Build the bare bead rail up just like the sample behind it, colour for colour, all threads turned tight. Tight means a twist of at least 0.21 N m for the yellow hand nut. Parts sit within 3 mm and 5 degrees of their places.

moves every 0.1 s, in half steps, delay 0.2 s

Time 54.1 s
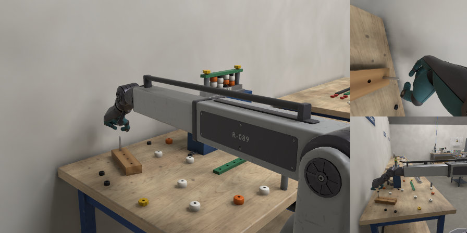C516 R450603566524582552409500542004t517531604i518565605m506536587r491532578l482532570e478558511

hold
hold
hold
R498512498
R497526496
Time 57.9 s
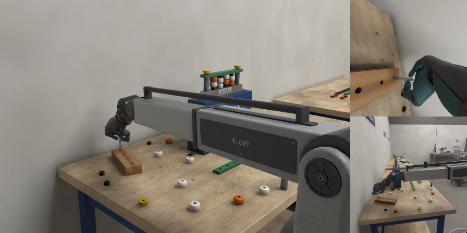C516 R450613566524582552409500542001t518533604i519562604m506536587r492531578l482532570e479567510

Ri501496499
Rt500502500i501496499
Rt500498500i500499500
Rt500501498i500498499m500499497r500499497l501500498
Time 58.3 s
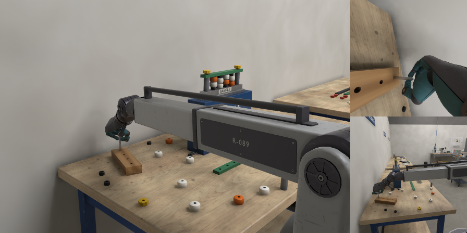C516 R450613566524582552409500542000t518538604i519559604m507536587r492531578l482532570e479567511

Ri500498498m500498496r500499496l502499496
Rt501504498i501496498m500498496
Rm500498496r500499496l501499496
Rm500498496r500499496l501499496
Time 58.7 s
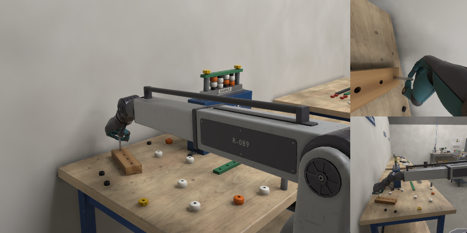C516 R450613566524582552409500542000t517537603i519557603m507535585r492530576l482532568e479567511

Rt500504499m500498496r500499496l501499496
Rt500504498m500499496r500499496l501500497
Rm500499496r500499496l501500498
hold
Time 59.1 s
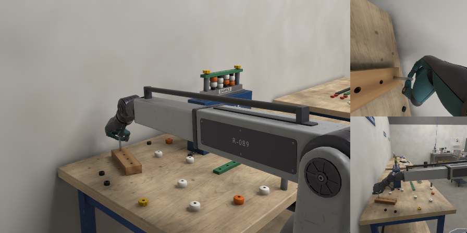C516 R450613566524582552409500542000t518538603i520557603m507533580r492529573l483530564e479567511

Rm500500497r500500496l500501498
hold
hold
R500488500m500500497r500500497
R500474500
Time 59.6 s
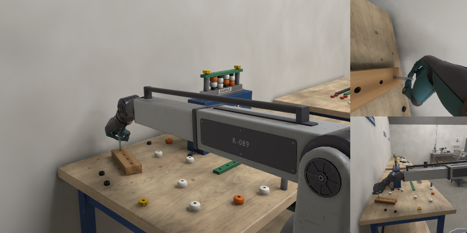C516 R450613566524582552409500542000t518538603i520557603m507532575r492529568l483531559e479567511

R500464500
R504460499
R528464497
R556472495
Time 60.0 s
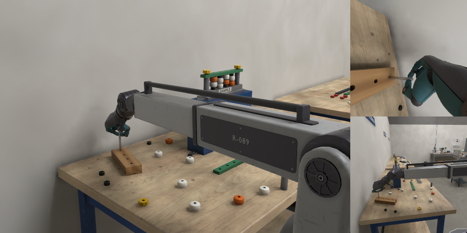C516 R450607566524582552409500542000t518538603i520557603m507532572r492529567l483531559e479563511

R582476492500498500500
R600478491
R606482489
R604484488
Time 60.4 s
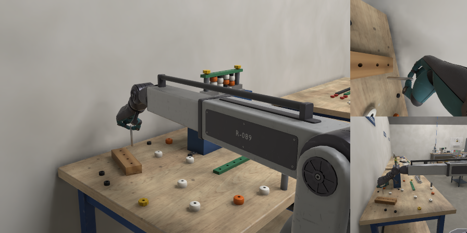C516 R464601565523582552409500541000t518538603i520557603m507532572r492529567l483531559e489557509

R604484488
R603484486500498500500
R605484485
R605484485
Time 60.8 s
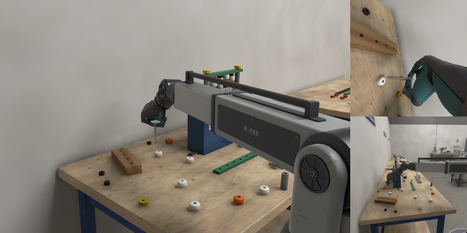C516 R488597562523582553408500540000t518538603i520557603m507532572r492529567l483531559e510554505

R605484485500500498500
R606486487
R605488494
R606488498
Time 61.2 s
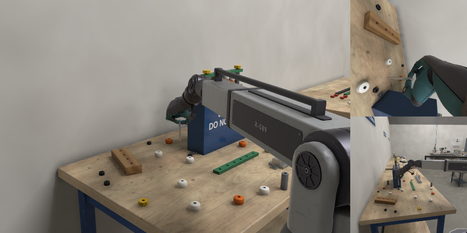C516 R508594559522582553408499539000t518538603i520557603m507532572r492529567l483531559e531551501

R605488504
R604492512
R602496523
R600498531t502504498r499501498
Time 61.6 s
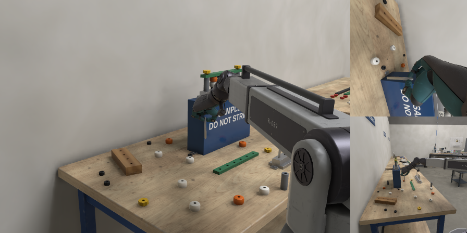C516 R535591559522582553408499539000t518538603i520557603m507532572r492529567l483531559e552549499

R597500538
R596502544
R594504545
R594504545
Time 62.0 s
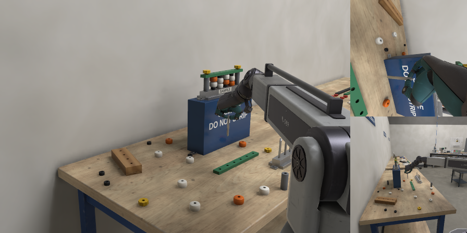C516 R555591565522582553408499539000t518538603i520557603m507532572r492529566l483531559e571548505

R594506541500502498500
R599506538
R601506527
R603508514500502500500
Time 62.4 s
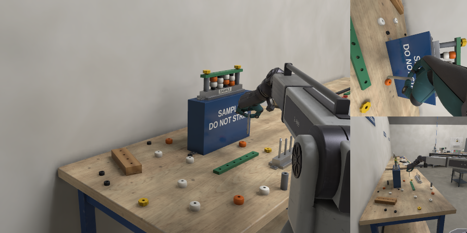C516 R576592575522582553408500540000t519538603i520557603m507532572r492529566l483531559e589549515

R602508498
R601506484500502498500
R599508472
R597510463
